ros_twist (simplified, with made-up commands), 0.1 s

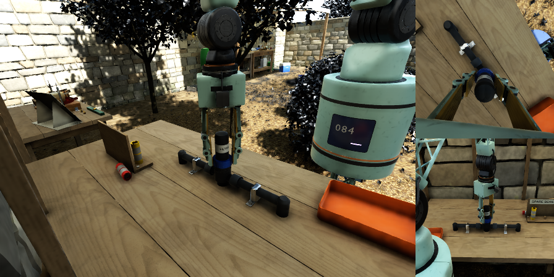R 529 -244 99, 0 0 -100, -72 69 0, 59. Camera 944 116 411, -64 -65 -42, -69 72 -5

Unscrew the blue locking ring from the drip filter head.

twist: {linear: {x: 0.000, y: 0.000, z: 0.000}, angular: {x: 0.00, y: 0.00, z: 1.47}}
gripper: {position: 0.049}
